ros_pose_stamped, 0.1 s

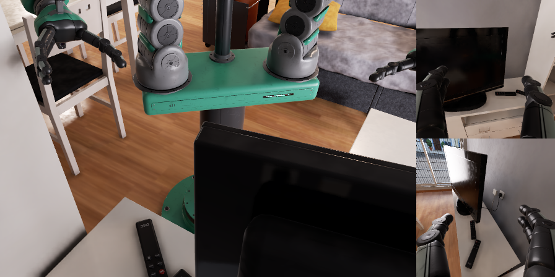R 426 -370 509, 87 39 -31, 45 -88 17, 118, tips 0 -68 146, 12 67 147, -12 67 147. L 526 247 468, 66 -75 -7, -75 -65 -10, 126, tips 0 75 145, 12 -74 147, -12 -74 147. Camera 1010 -260 832, -73 15 -67, 18 98 2
right_pose: {position: {x: 0.4264, y: -0.3704, z: 0.5088}, orientation: {x: -0.772, y: -0.238, z: -0.585, w: 0.070}}
right_gripper: {position: 0.1184}
right_thumb: {thumb_x: 0.0000, thumb_y: -0.0684, thumb_z: 0.1460}
right_index: {index_x: 0.0115, index_y: 0.0671, index_z: 0.1472}
right_middle: {middle_x: -0.0115, middle_y: 0.0671, middle_z: 0.1472}
left_pose: {position: {x: 0.5264, y: 0.2475, z: 0.4683}, orientation: {x: 0.652, y: -0.333, z: 0.635, w: 0.249}}
left_gripper: {position: 0.1261}
left_thumb: {thumb_x: 0.0000, thumb_y: 0.0752, thumb_z: 0.1454}
left_index: {index_x: 0.0115, index_y: -0.0741, index_z: 0.1465}
left_middle: {middle_x: -0.0115, middle_y: -0.0741, middle_z: 0.1465}

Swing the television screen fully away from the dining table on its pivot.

right_pose: {position: {x: 0.4381, y: -0.3384, z: 0.5211}, orientation: {x: -0.785, y: -0.265, z: -0.556, w: 0.073}}
right_gripper: {position: 0.1014}
right_thumb: {thumb_x: 0.0000, thumb_y: -0.0594, thumb_z: 0.1451}
right_index: {index_x: 0.0115, index_y: 0.0571, index_z: 0.1462}
right_middle: {middle_x: -0.0115, middle_y: 0.0571, middle_z: 0.1462}
left_pose: {position: {x: 0.5263, y: 0.2475, z: 0.4683}, orientation: {x: 0.651, y: -0.333, z: 0.635, w: 0.249}}
